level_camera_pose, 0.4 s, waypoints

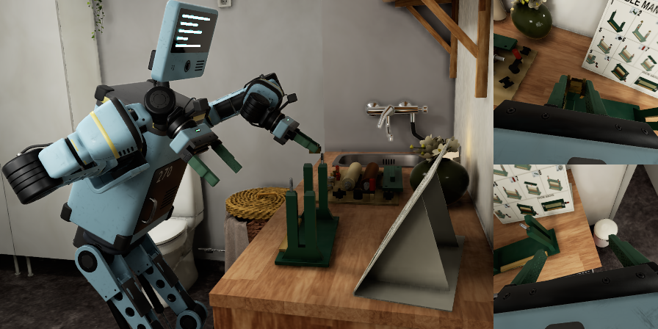R -62 241 1044, 65 71 -26, -38 0 -93, 110. L 181 264 1415, 80 57 -20, -24 1 -97, 31. Base. Camera 1381, -1 21 98, 100 6 0
R485560511565571474462500407110 L545566604580557480476501403031 B500500500

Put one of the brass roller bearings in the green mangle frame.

L545596604580557480476501403028
